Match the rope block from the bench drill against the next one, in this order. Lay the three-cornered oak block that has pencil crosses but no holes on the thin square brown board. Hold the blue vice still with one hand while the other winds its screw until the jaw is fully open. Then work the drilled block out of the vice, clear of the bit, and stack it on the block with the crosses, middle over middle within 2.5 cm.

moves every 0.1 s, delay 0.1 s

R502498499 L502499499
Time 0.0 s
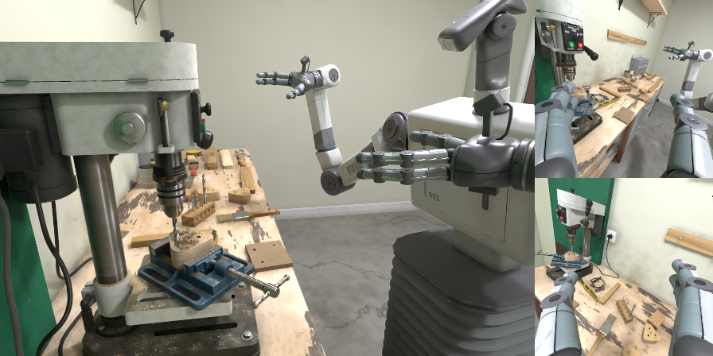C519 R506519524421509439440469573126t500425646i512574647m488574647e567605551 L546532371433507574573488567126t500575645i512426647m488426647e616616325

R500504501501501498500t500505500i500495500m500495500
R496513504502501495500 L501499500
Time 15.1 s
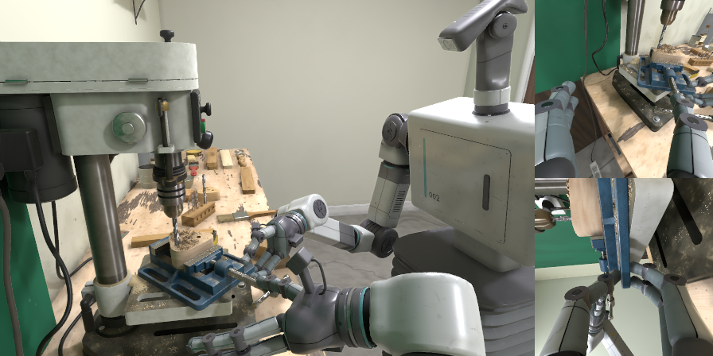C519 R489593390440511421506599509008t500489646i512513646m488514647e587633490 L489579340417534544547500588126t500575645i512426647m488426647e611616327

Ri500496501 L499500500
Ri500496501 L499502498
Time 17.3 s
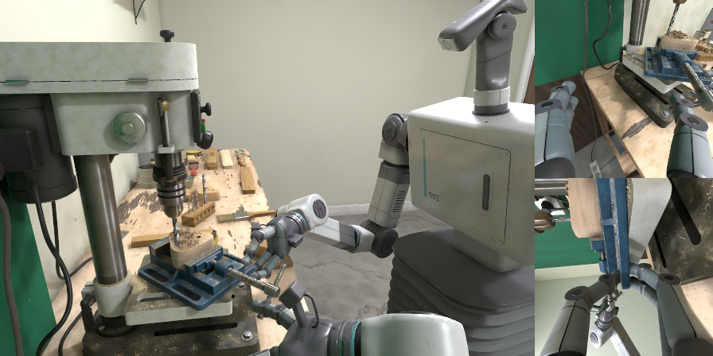C519 R489593391440511421507599509001t500491644i512508646m488512646e587633490 L487588339417534544547500588126t500575645i512426647m488426647e614618329

hold
L501500502
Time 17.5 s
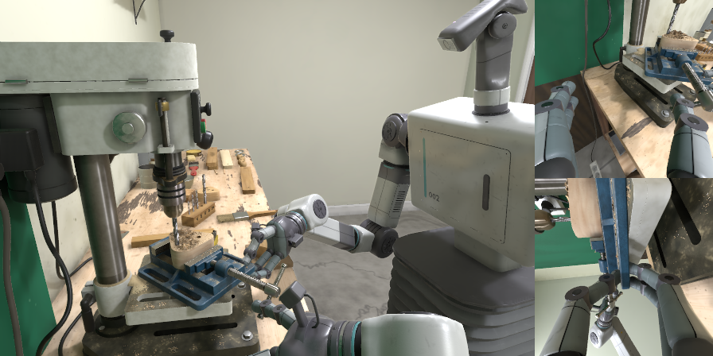C519 R489593391440511421507599509001t500492644i512508646m488512646e587633490 L487588339417534544547500588126t500575645i512426647m488426647e614618329

L503504504e501504506
L506509507
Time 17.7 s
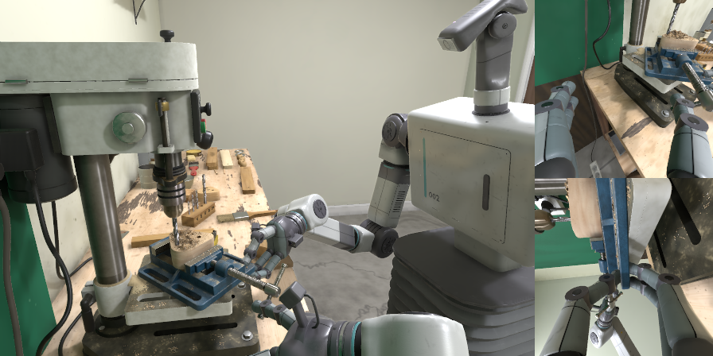C519 R489593391440511421507599509001t500492644i512508646m488512646e587633490 L487589339417534544547500588126t500575645i512426647m488426647e614618329

L510512513
L514511518
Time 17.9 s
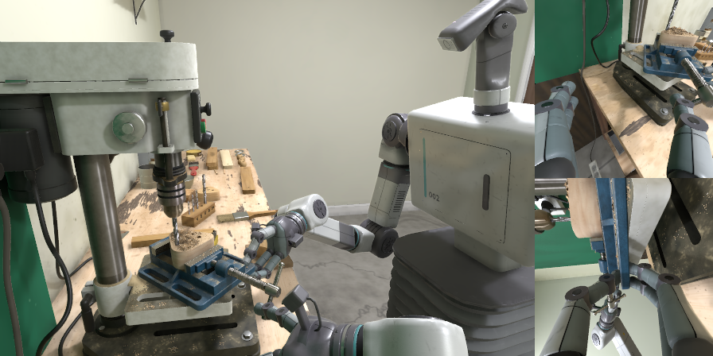C519 R489593391440511421507599509001t500492644i512508646m488512646e587633490 L489592341417534544547500588126t500574646i512426647m488426647e617620331

L516504521
L516497522t500503499
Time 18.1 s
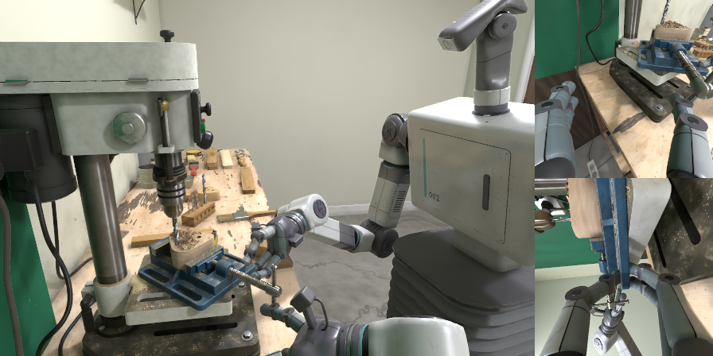C519 R489593391440511421507599509001t500492644i512508646m488512646e587633490 L492594345417534544547500588126t500573646i512426647m488426647e620622332

L515488520
L513481516e500501501
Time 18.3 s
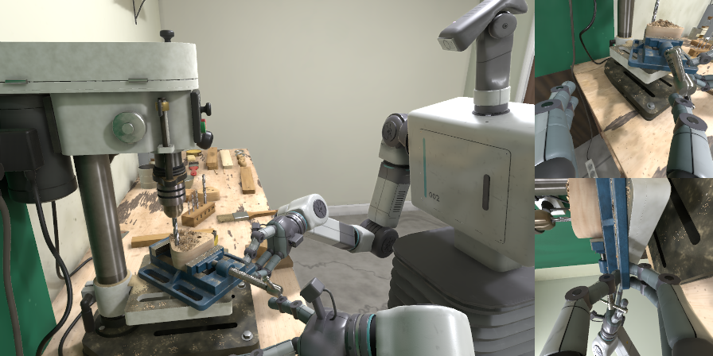C519 R489593391440511421507599509001t500492644i512508646m488512646e587633490 L495593348417534544547500588126t500573646i512426647m488426647e622623332

L509475510t500505498
L504473505
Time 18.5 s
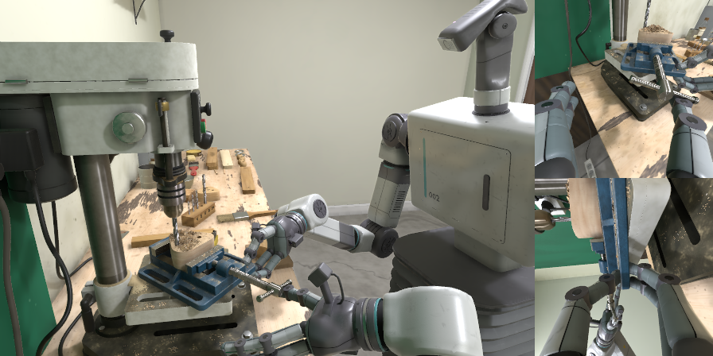C519 R489593391440511421507599509001t500492644i512508646m488512646e587633490 L497589351417534544547500588126t500574646i512426647m488426647e623623332

L498472498
L494476491
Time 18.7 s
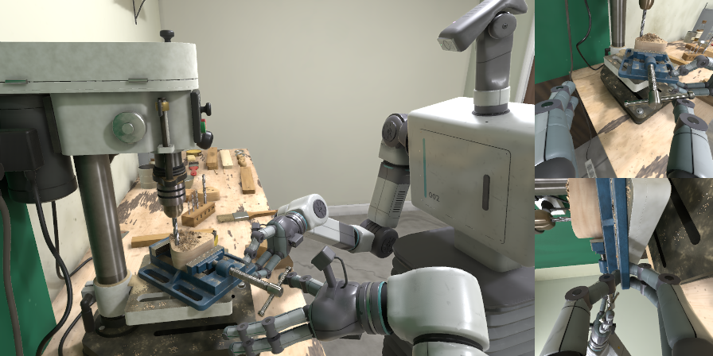C519 R489593391440511420507599509001t500492644i512508646m488512646e587633490 L497584351417534544547501588126t500577645i512426647m488426647e621622331

L490482485
L488487482t500498501e482491495
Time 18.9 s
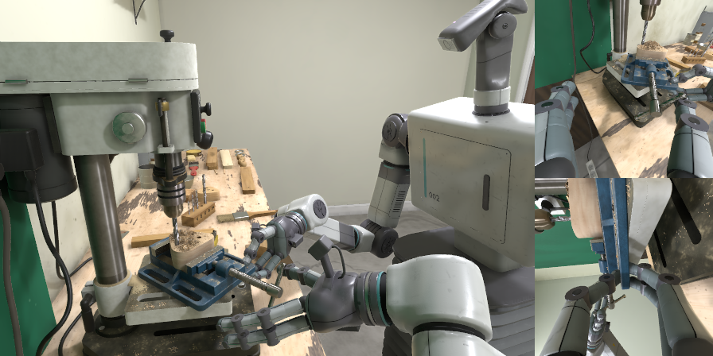C519 R489593390440511420507599509001t500492644i512508646m488512646e587633490 L495578348417534544547501588126t500580644i512426647m488426647e616618328

L487496481t500496502e485494499
L487503481t500495502
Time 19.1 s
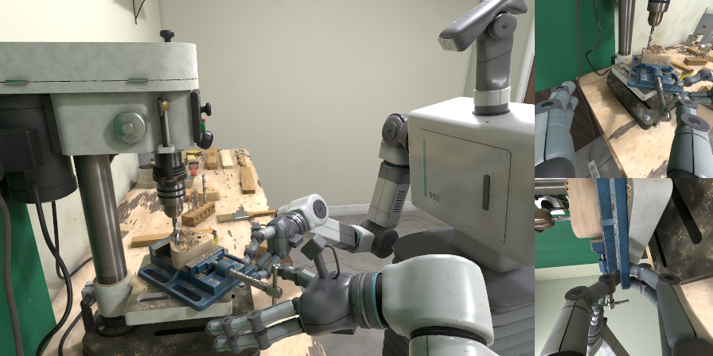C519 R489593390440511421507599509001t500492644i512508646m488512646e587633490 L492577344417534545547500588126t500580643i512426647m488426647e613617327

Ri500483493m500480491 L489512484t500494503
L491519487t500493503
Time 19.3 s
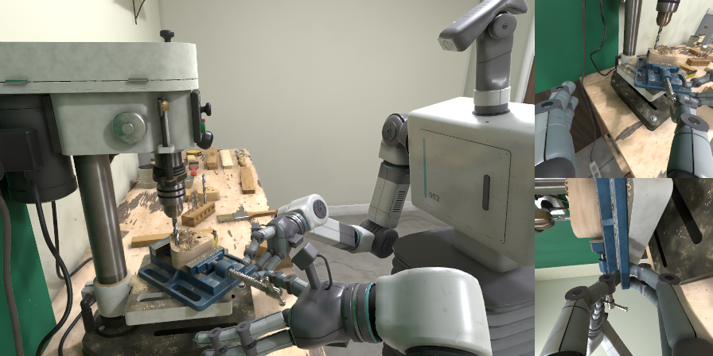C519 R489593390440511421507599509001t500492644i512508646m488512646e587633490 L489579340417534545547500588126t500579644i512426647m488426647e612616327

L496524493t500493503
L500525500t500493502
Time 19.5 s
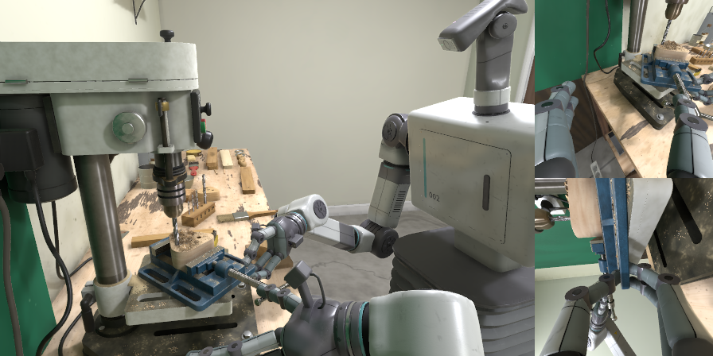C519 R489593390440511421507599509001t500492644i512508646m488512646e587633490 L488584338417534545547499588126t500576645i512426647m488426647e613617328

L506524508
L510521514e514512512
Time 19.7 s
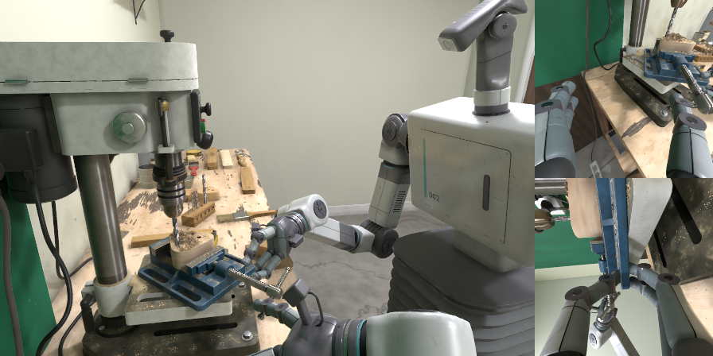C519 R489593390440511421507599509001t500492644i512508646m488512646e587633490 L489589339417534544547499588126t500571647i512426647m488426647e615619329

L514514519t500501500e515512512
L516506522t500503499e514510510
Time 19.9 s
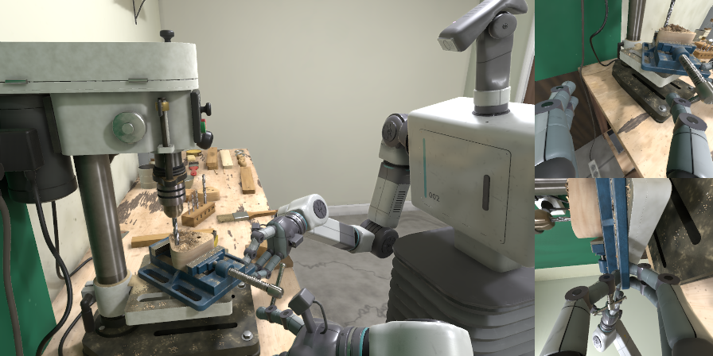C519 R489593391440511421507599509001t500492644i512508646m488512646e587634490 L491593342417534544547500588126t500569647i512426647m488426647e619622332

L517497522t500505499
L515490520t500506498
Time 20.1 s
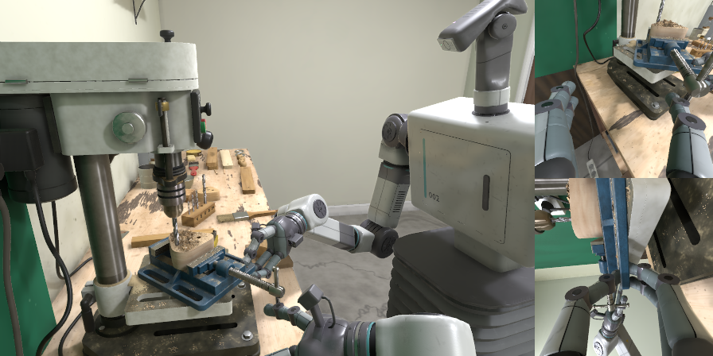C519 R489593391440511421507599509001t500492644i512508646m488512646e587634490 L495593346417534544547500588126t500569648i512426647m488426647e622623333

L512482516t500507497
L509476512t500507497
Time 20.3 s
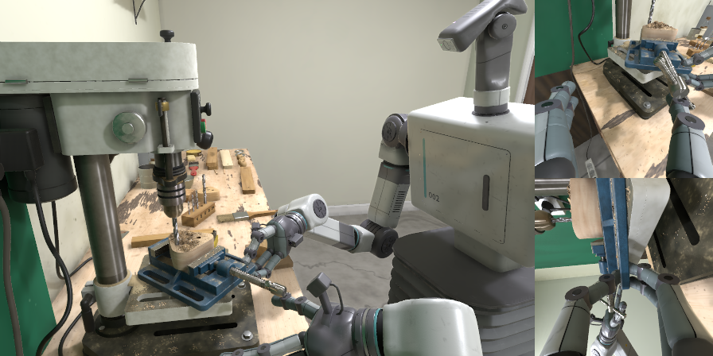C519 R489593391440511421507599509001t500492644i512508646m488512646e587634491 L497590349417534544547500588126t500571647i512426647m488426647e623623333

L505472505t500508497
L500472499501500500500e484492494
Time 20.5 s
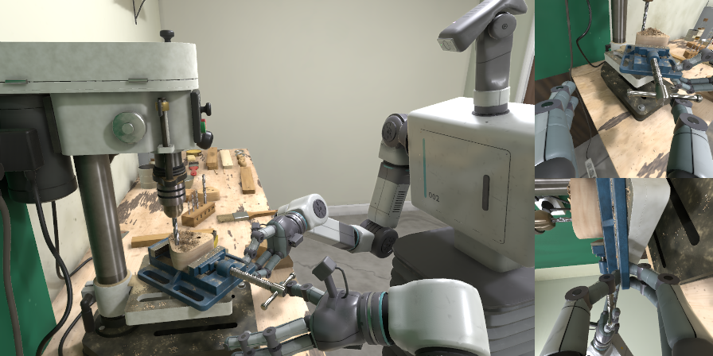C519 R489593391440511421507599509001t500492644i512508646m488512646e587634490 L498585351417534544547501588126t500576645i512426647m488426647e621622331

L495476492
L490480486
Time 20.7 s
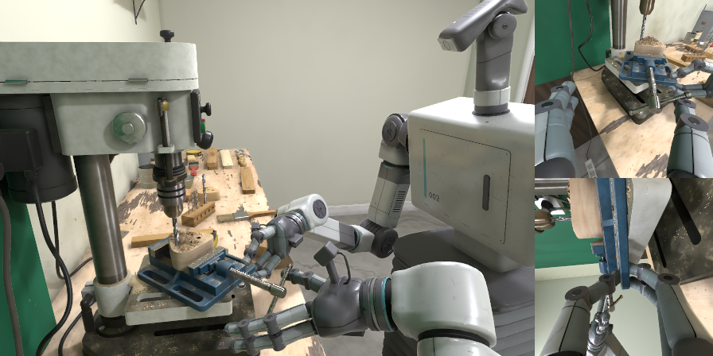C519 R489593390440511421507599509001t500492644i512508646m488512646e587633490 L497580349417534544547500588126t500580644i512426647m488426647e618620330

L488487482t500498501
L486494480t500496501
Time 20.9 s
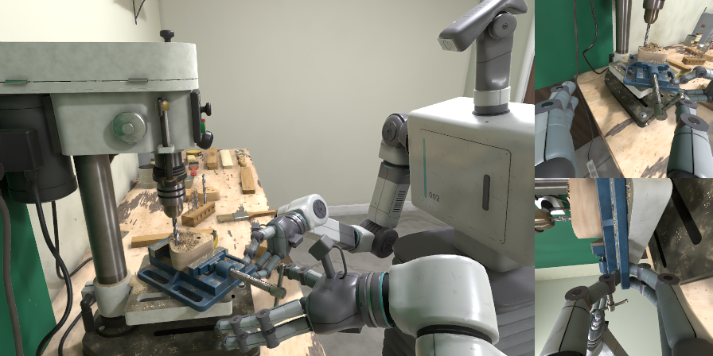C519 R489593390440511421507599509001t500492644i512508646m488512646e587633490 L495578346417534544547500588126t500581643i512426647m488426647e616619329

L487504482t500495502
L488512483t500494502
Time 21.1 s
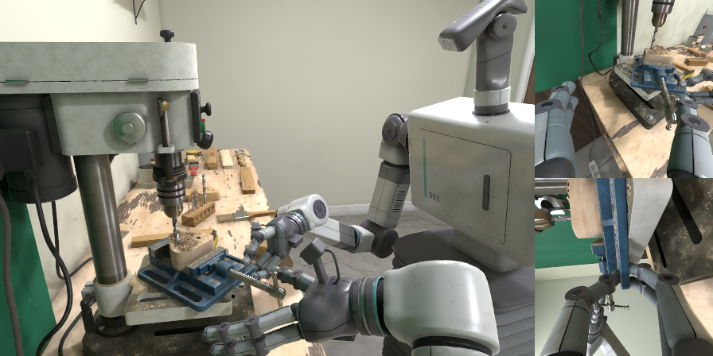C519 R489593390440511421507599509001t500492644i512508646m488512646e587633490 L492578342417534545547500588126t500581643i512426647m488426647e614617327

L492518488t500493503e498503506
L495522493t500493503e502507508
